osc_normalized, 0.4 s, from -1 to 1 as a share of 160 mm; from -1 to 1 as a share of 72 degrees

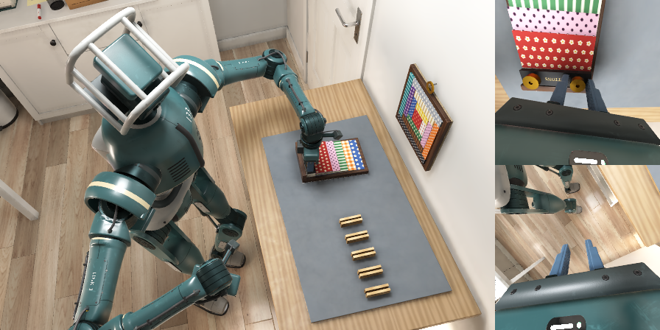R 302 -286 220, -23 18 -96, 97 10 -22, 30. L 418 235 77, -1 0 -100, 27 -96 0, 33. Base. Camera 597 -540 1237, -27 50 -82, 94 33 -11

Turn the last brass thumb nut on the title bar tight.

[0.000, 0.000, 0.000, 0.000, 0.000, 0.000, 0.46, -0.002, 0.000, 0.001, 0.012, 0.006, 0.689, 0.39, 0.000, 0.000, 0.000]
